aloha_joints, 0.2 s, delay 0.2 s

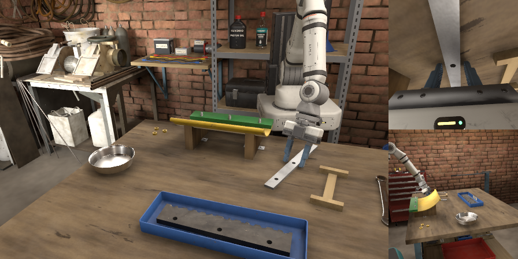R joints 6 27 120 -50 18 79, 578 -104 16, 33 -27 -91, 63 78 -1, 43. Torso joints 421. Base. Camera 1416 -352 529, -90 -7 -43, -6 100 -4
[0.098, 0.474, 2.097, -0.877, 0.310, 1.387, 0.39, 0.421, 0.000, 0.000, 0.000]

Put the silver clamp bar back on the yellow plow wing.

[0.098, 0.474, 2.097, -0.877, 0.310, 1.386, 0.13, 0.421, 0.000, 0.000, 0.000]
